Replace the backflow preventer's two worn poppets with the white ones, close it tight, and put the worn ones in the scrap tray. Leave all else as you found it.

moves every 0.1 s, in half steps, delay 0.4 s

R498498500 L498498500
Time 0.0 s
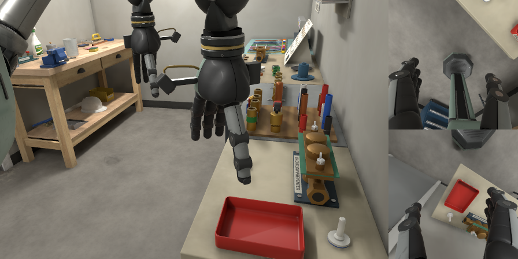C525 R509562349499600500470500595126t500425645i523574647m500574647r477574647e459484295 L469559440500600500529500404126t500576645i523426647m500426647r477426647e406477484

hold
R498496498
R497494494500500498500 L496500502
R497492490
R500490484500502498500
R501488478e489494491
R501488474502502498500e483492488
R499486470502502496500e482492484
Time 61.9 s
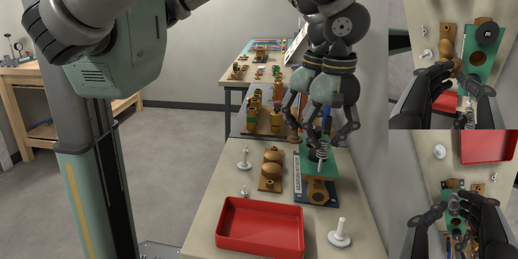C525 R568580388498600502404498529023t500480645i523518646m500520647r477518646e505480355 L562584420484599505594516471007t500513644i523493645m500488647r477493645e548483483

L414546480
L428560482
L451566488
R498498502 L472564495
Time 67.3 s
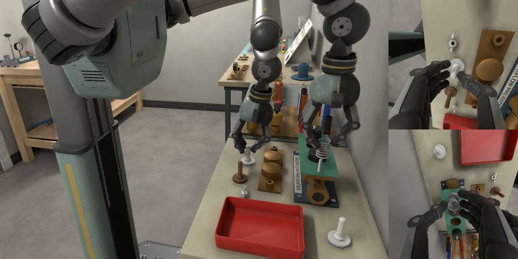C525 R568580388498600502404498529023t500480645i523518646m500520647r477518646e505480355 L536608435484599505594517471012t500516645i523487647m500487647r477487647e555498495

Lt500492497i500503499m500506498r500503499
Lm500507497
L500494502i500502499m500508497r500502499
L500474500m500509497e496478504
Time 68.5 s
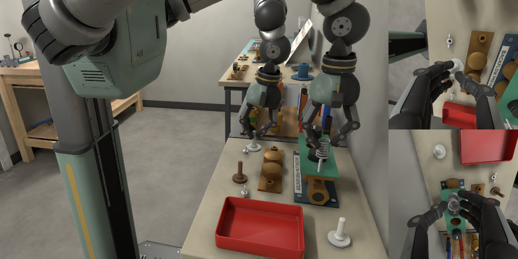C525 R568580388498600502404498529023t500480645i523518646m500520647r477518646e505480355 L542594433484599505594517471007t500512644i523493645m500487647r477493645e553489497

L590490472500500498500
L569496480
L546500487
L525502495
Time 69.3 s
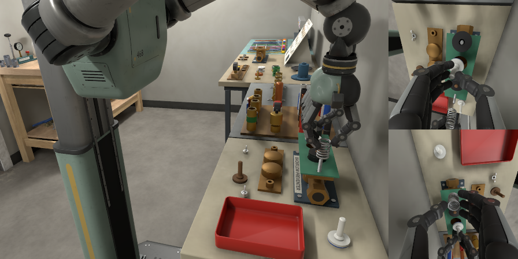C525 R568580387498600502404498529023t500480645i523518646m500520647r477518646e505480355 L578585421483598505594518471007t500512645i523493645m500487647r477493645e548488478

hold
hold
hold
hold
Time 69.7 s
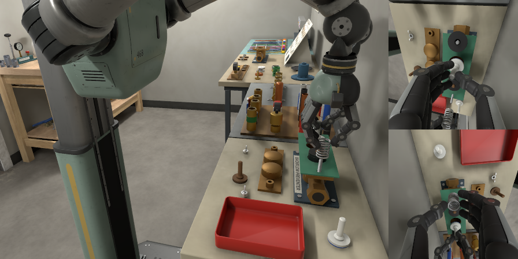C525 R568580388498600502404498529023t500480645i523518646m500520647r477518646e505480355 L580585421484599505594517471007t500512645i523493645m500487647r477493645e548488477

L496512502500500502500
L496528500502500504500
L498536500502500504500
L498536502
L498534502
L498528502
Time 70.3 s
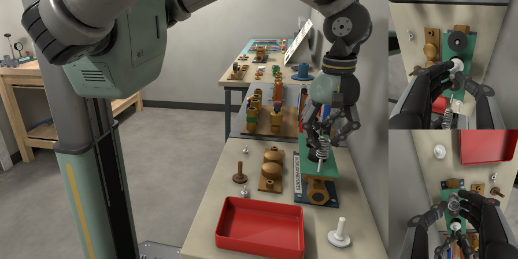C525 R568580388498600502404498529023t500480645i523518646m500520647r477518646e505480355 L579586421483598505594518471007t500512645i523493645m500487647r477493645e548489476

L498520502i500501500m500510497r500501500
L496512504t500496498m500508497
L498506504t500499499i500501500m500503499r500501500
L498502502t500501500i500499500m500499500r500499500
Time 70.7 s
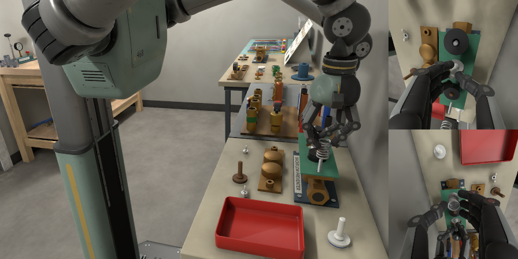C525 R568580387498600502404498529023t500480645i523518646m500520647r477518646e505480355 L579594420481598506594520471007t500512645i523493645m500487647r477493645e549494474

Li500498500r500498500
Lt500501500m500499500
Lt500501500i500497500m500499500r500497500
Lt500504500i500496500m500497499r500496500
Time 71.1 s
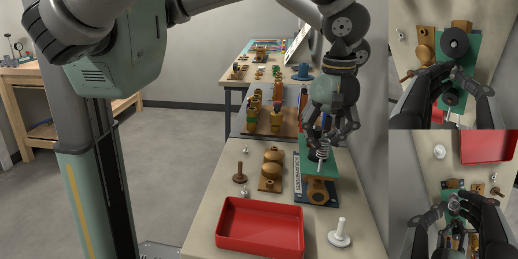C525 R568580388498600502404498529023t500480645i523518646m500520647r477518646e505480355 L579598420481598506594520471008t500513645i523493645m500487647r477493645e549497474

Lt500507500i500492501m500494499r500492501
Lt500508500i500490501m500494499r500490501
Li500491501r500491501
Lm500498500
Lt500503500
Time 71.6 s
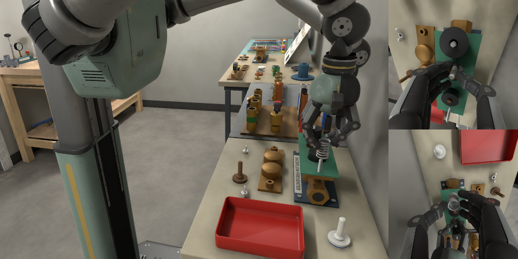C525 R568580388498600502404498529023t500480645i523518646m500520647r477518646e505480355 L579598420481598506594520471013t500515645i523490645m500484647r477490645e549497474

Lt500503500
L498488502t500503501
L498468502t500504501
L499448506498500498500t500501500r500499500
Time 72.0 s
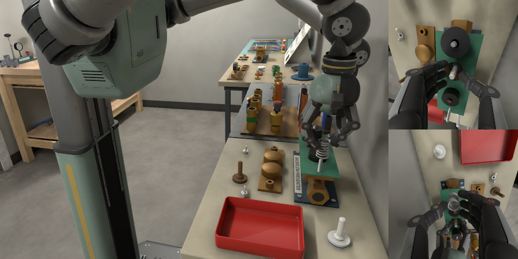C525 R568580388498600502404498529023t500480645i523518646m500520647r477518646e505480355 L579598420481598506594520471024t500521644i523480646m500479646r477480646e549497474

L500436516498500496500i500499500
R500498514 L506434537499500492500t500503500i500495500m500496500r500495500
R508500535 L511442560497500490500t500507500i500492500m500493500r500492500
R517500562 L517458580495500489500t500510500i500489500m500490500r500490500
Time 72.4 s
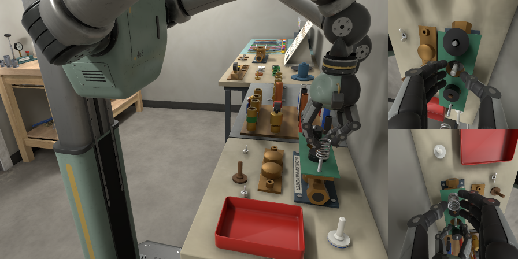C525 R568580387498600502404498529023t500480645i523518646m500520647r477518646e505480355 L580593420482598506594519471027t500523645i523480646m500479646r477480646e549495474

R525498583500500502500 L522476591495500489500t500512500i500488500m500488500r500489500
R527498596 L522494591497500490500t500512500i500489500m500489500r500489500
R527500598 L518510585497500492500m500492500
R524508589500500500500 L514520566497500492500t500505500e509518563
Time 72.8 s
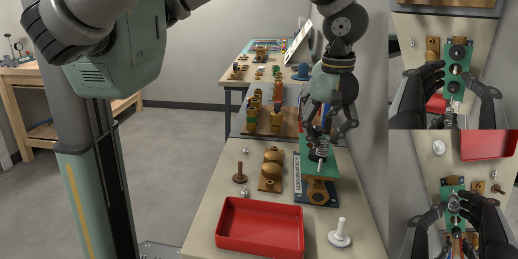C525 R569580392498600502404498529023t500480645i523518646m500520647r477518646e507480357 L582580429488599504595512471034t500527645i523475646m500475647r477474646e549484485

R520518571 L507528541499500492500
R513532546500500500500 L502524518
R504542517 L500510504
R498548500
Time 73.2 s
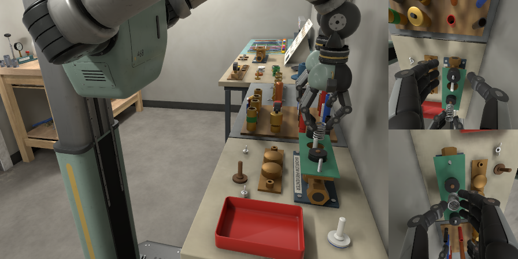C525 R576581413497600502404497529023t500480645i523518646m500520647r477518646e514483373 L588580449496600501596504471057t500538645i523463646m500463647r477463646e550481506

R496548496
R496544498e509526509
R496534502
R496522502t500502499m500498500
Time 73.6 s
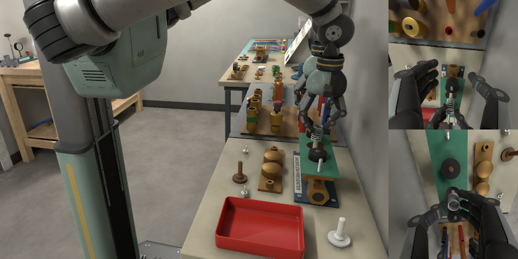C525 R579589421496600501405496530023t500480645i523518646m500520647r477518646e519490384 L589584453498600500596502471059t500539645i523462646m500462647r477462646e551484512

R498510498500500500500t500499500m500499500 L496498500
Ri500501500m500501500r500501500
R496498498t500499500
Rt500499500i500502500m500501500r500502500
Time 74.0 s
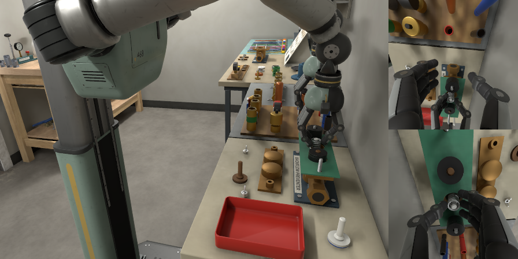C525 R578598421496600502405496529023t500480645i523518646m500520647r477518646e520495384 L589584453499600500596502471059t500539645i523462646m500462647r477462646e551484512

Rt500498500i500502500m500502500r500502500
Rt500495500i500505500m500505500r500505500
Rt500492500i500508501m500507500r500508501
hold
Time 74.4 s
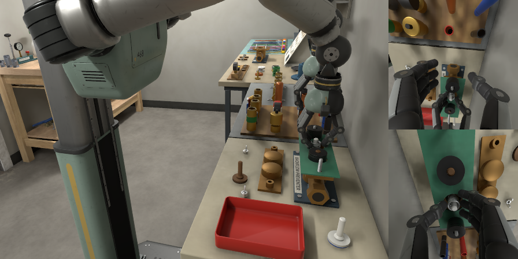C525 R579599421496600501405496529025t500479645i523518646m500521647r477519646e521496384 L589584453499600500596502471059t500539645i523462646m500462647r477462646e551484512

hold
Rm500501499
R496498498 L496498496
Ri500501500
R496498498
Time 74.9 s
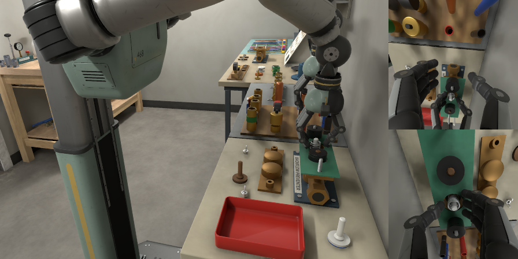C525 R579599421496600501405496529037t500473645i523525647m500527647r477526646e521496384 L589584453498600500596502471059t500539645i523462646m500462647r477462646e551484512

R496498498 L498498500
hold
R496494500
R496478500
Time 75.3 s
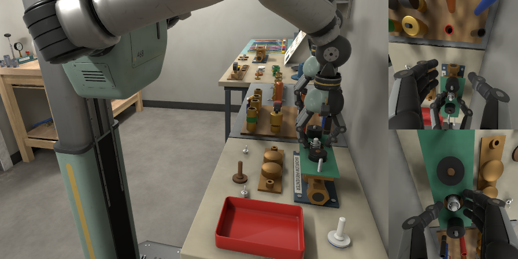C525 R579598421496600501405496529040t500470645i523527647m500528646r477527647e521496384 L589584452499600500596502471059t500539645i523462646m500462647r477462646e551484511

R496458496t500499500i500502500m500501500r500502500 L496498496
R492444481t500495500i500505500m500505500r500505500 L490502479
R484444464t500492500i500508500m500508500r500509500 L485506458
R481464441502500500500t500491500i500509500m500509500r500509500 L483510440
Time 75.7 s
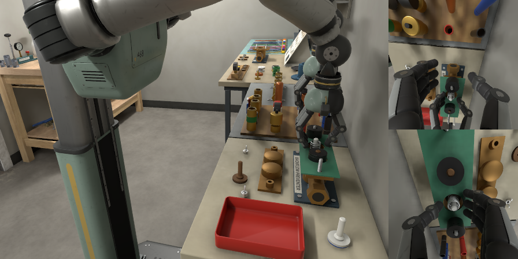C525 R578598421496600501405496529040t500470645i523528647m500528646r477527647e520495384 L589584452498600500596502471059t500539645i523462646m500462647r477462646e551484511

R478494431 L482510433502500502500
R484516446 L482510444
R491524473 L487506460
R495518493 L492502481
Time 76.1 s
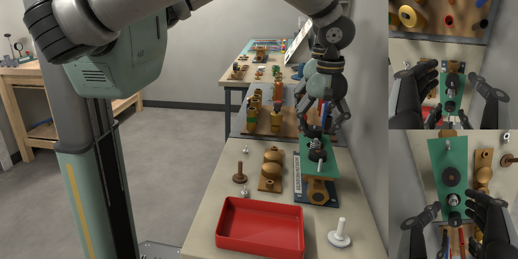C525 R577587416497600501404496529049t500466645i523533647m500533646r477533647e518488380 L587586446498600500596502471059t500539645i523462646m500462647r477462646e552485508

R496504502
hold
hold
L498498500
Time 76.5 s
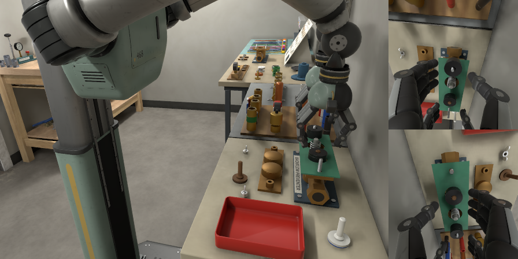C525 R574590406496600503404496529059t500461645i523538647m500538646r477537647e515488370 L584588435497600501596503471059t500539645i523462646m500462647r477462646e552487497

hold
hold
hold
hold
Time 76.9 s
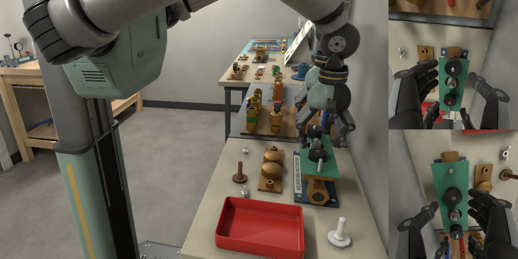C525 R574590406496600502404496529059t500461645i523538647m500538646r477537647e515489370 L584588435497600501596503471059t500539645i523462646m500462647r477462646e552487497

R498498502 L498498502
L498498502
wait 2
R498512500 L498512502
R498526502 L498526502
R498532502 L498532500
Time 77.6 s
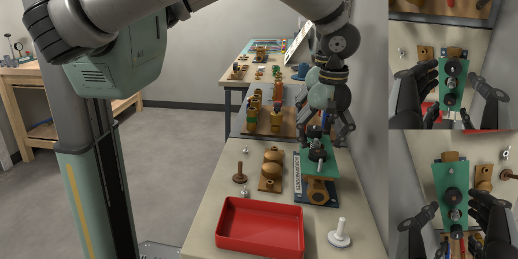C525 R574590406496600502405496529059t500461645i523538647m500538646r477537647e515489370 L584588435497600501596503471059t500539645i523462646m500462647r477462646e552487497

R498528500t500502500i500498500m500498500r500498500 L500526498t500498500i500501500m500502500r500502500
R498520500t500505500i500495500m500495500r500495500 L498520500t500495500i500505500m500505500r500505500
R496512500t500509500i500491500m500492500r500491500 L496512502t500491500i500508500m500509500r500508500
Rt500511500i500489500m500489500r500489500 Lt500489500i500511500m500511500r500511500
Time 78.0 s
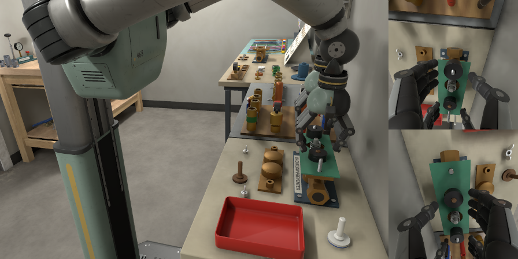C525 R574594406496600502405496529059t500461645i523538647m500538646r477537647e516490370 L584592435497600501596503471059t500539645i523462646m500462647r477462646e553489497

Rt500512500i500488500m500488500r500488500 Lt500488500i500512500m500512500r500512500
Rt500503499i500498499m500499500r500498499 L498498500t500498500i500501500m500501500r500501500
Rt500504498i500499499m500499499r500500499 Lt500496499i500501500m500502499r500501500
Rt500507498i500500499m500496499r500500499 Lt500493497i500500499m500504498r500500499
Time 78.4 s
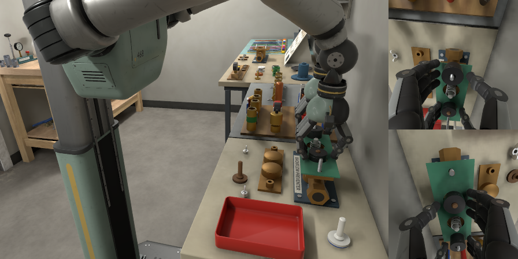C525 R574599406496600502405496529049t500466645i523532647m500533646r477532647e517494370 L584596435497600501596503471049t500534645i523467646m500468647r477467646e554492496

Rt500506498m500495499 Lt500493498
Rt500507499i500497500m500493499r500497500 Lt500492498i500504499m500507498r500504499
Ri500497500m500491499r500497500 Lm500509499
R498494502r500497500 Lt500494499i500502500r500502500
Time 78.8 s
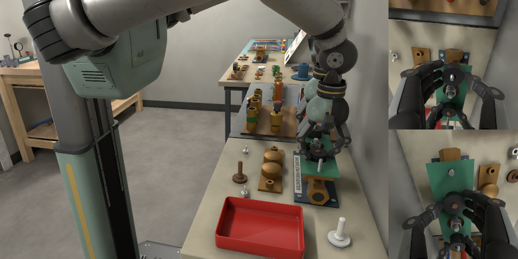C525 R574598406496600502405496529041t500472645i523526646m500530647r477526646e517494370 L584596435497600501596503471040t500529645i523473646m500471647r477473646e554492496

R498476502t500506499i500498500
R496456500t500507499i500498500m500490498r500498500 Lt500494499i500501500m500510498r500501500
R495440495r500498500
R491436487i500498500m500489498e484460496
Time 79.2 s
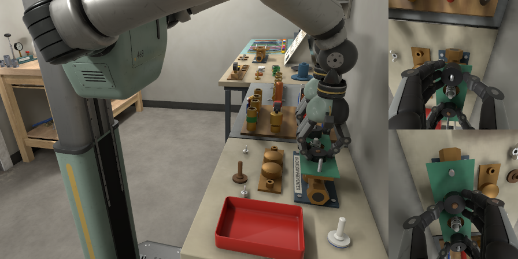C525 R574598406496600502405496529039t500474644i523524646m500530647r477524646e517494370 L584596435497600501596503471039t500527644i523476645m500470647r477476645e554492496

R485446458e477462475
R476468431
R478504433t500508498i500498500m500488498r500499500
R485532454 L498494498
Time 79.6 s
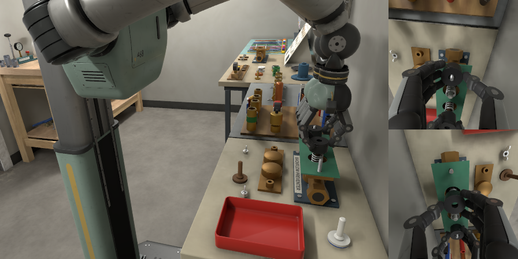C525 R574588406497600502404496529039t500474645i523522646m500530647r477521646e515489369 L584596435497600501596503471039t500527644i523477645m500470647r477477645e554492496

R491548477 L498474500
R495548495 L498452500
R496540504 L495436495
R498528502t500506498m500491498 L490434481500500502500e484466478
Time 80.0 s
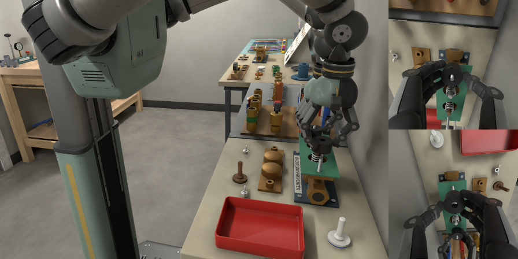C525 R570585393497600503405496529038t500474645i523521646m500530647r477520646e510483361 L584596435497600501596503471039t500527644i523477645m500470647r477477645e554492496

R498516500t500502500i500499500m500497500 L482454450e484480448
Rt500499500i500501500m500501500 L477486425502500502500
Rr500501500 L479516437
Rt500499500i500502500m500501500r500502500 L488530466500500502500
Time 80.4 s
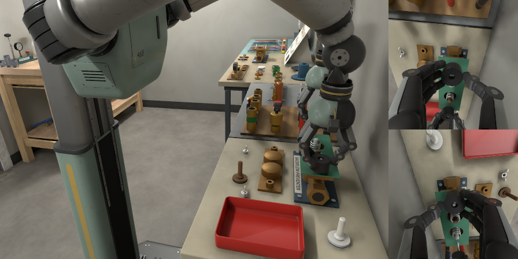C525 R570595392496600502405496529038t500474645i523521646m500530647r477520646e511489358 L584585434497600501596503471039t500527644i523477645m500470647r477477645e552487497

R498500502t500499500i500502500m500501500 L495520489
Rt500497500i500504500m500503500r500504500 L498506502
Rt500494499i500509500m500506499r500509500
Rt500491500i500512500m500508499r500513501
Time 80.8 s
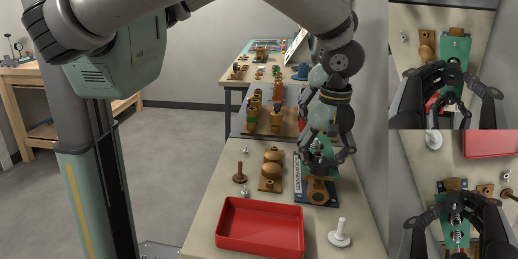C525 R570596391496600502405496529042t500472645i523522646m500532648r477520646e512490358 L580584421495600502595505471039t500527644i523477645m500470647r477477645e550486485

Rt500490500i500512500m500508499r500513501
Rm500505500r500510501
Ri500505500m500501500 L498498502
Rm500499500
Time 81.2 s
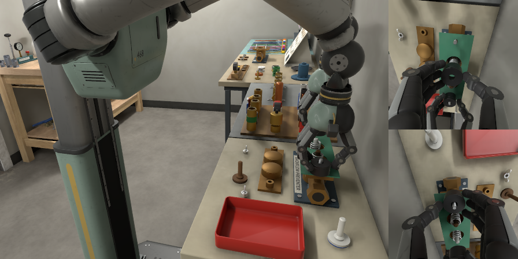C525 R570597392496600502405496529048t500469645i523527646m500535647r477526646e512490358 L580586421495600501595505471039t500527644i523477645m500470647r477477645e550488484

Rm500497500
hold
R498498502
hold
R498496502 L498500502
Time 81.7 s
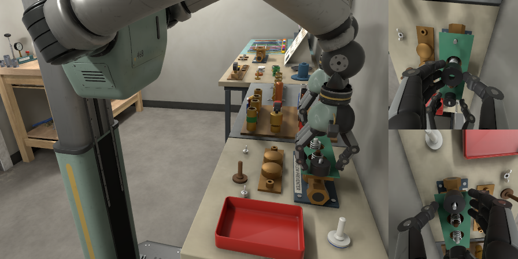C525 R570597391496600502405496529062t500461645i523537646m500540647r477538647e512490358 L580586421495600501595505471039t500527644i523477645m500470647r477477645e550488484

R498478502 L498512502
R496458498 L498524504
R490450479 L496530504
R483454458t500502500i500499500m500499500r500498500 L496532504
R475468437500500498500t500505500i500495500m500495500r500495500 L498526502
R471484424t500509500i500492500m500492500r500491500e466500444 L498518500
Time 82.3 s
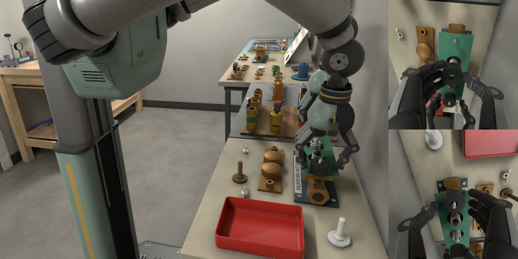C525 R570595392496600502405496529060t500460645i523538646m500538647r477538647e511489358 L580587421495600501595505471039t500527644i523477645m500470647r477477645e550489484

R474492433t500511500i500489500m500489500r500489500 L498512500
R481496452t500512500i500488500m500488500r500488500 L498508500
R489498477498500500500t500502499i500499500m500499499r500499499 L499506506
Rt500506498i500498499m500497499r500497499 L499504512
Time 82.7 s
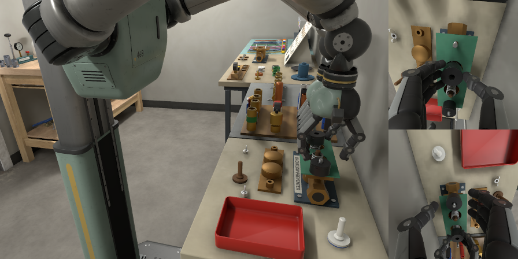C525 R567586383497600502404497529058t500461645i523537646m500537647r477536647e505484352 L580594421495600501595505471039t500527644i523477645m500470647r477477645e552493484

R500498504t500503500i500498500m500498500r500497500 L495500507
Rt500505500i500495500m500496500 L490500501
Rm500496500r500496500 L493500495
Rt500501500i500501500m500499500r500499500 L499498490
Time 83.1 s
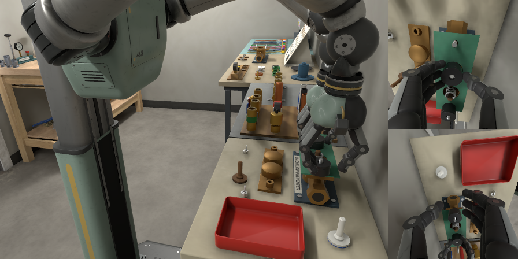C525 R563585371498600503404497529036t500472645i523526647m500526647r477525647e500484343 L580596421495600501595505471039t500527644i523477645m500470647r477477645e552494483

Rt500504499i500499500m500498500r500498499 L505498495
Rt500501500m500499500r500499500 L508498503
R498498502i500500501m500500501 L503500510
Rt500503500i500498500m500498500r500498500 L498500514i500501500m500511498r500501500
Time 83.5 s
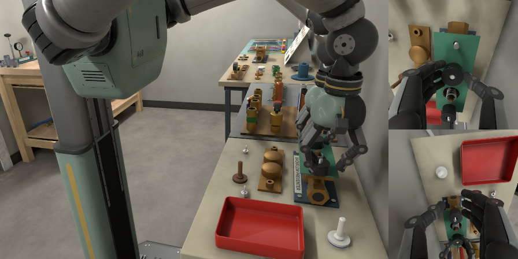C525 R563585372498600502404497529031t500476645i523523646m500524646r477523647e500484344 L579597421495600501596505471038t500527645i523477645m500471647r477477645e552495484

Rt500500501i500499500m500499500r500499500 L493500507
Rt500501500 L490500501
Rt500499500i500498500m500499500 L492500497m500511497
L498500498t500494499m500509498
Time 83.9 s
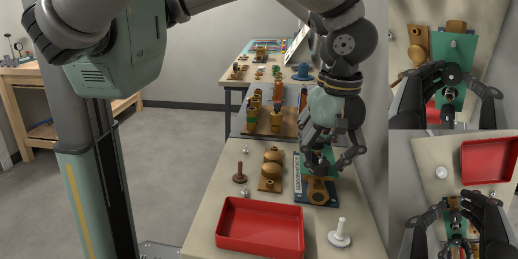C525 R563585372498600502404497529028t500477644i523523647m500523647r477521646e500484344 L580597421495600501595506471038t500526644i523477645m500470647r477477645e552495483

Ri500499500 L500502500t500498499m500503499
Lt500499500m500499500
Lt500501500i500499500m500499500r500499500
Li500498500m500499500r500498500
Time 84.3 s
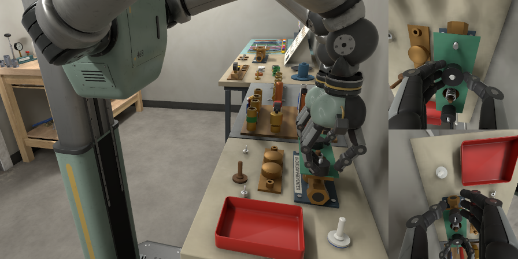C525 R563585372498600502404497529026t500478645i523522647m500522647r477521646e500484344 L579597421495600501596505471038t500527645i523478645m500471647r477478645e552495484

Lt500501500m500499500
Lt500503500i500496500m500497500r500496500
Lt500507500i500492501m500494500r500492501
Lt500510500i500488501m500492500r500488501
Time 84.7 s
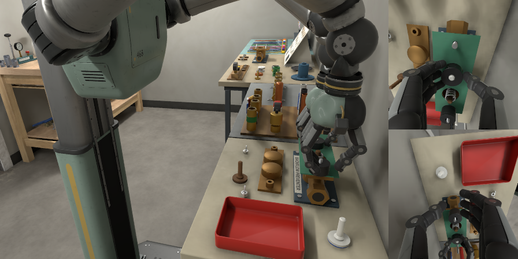C525 R563585372498600502404497529026t500477645i523521647m500521647r477521646e500484344 L580598421495600501595505471041t500528645i523478645m500469647r477478645e552495483

Lt500509500i500489501r500489501
Li500492500r500492500
Lm500499500
Lm500501500
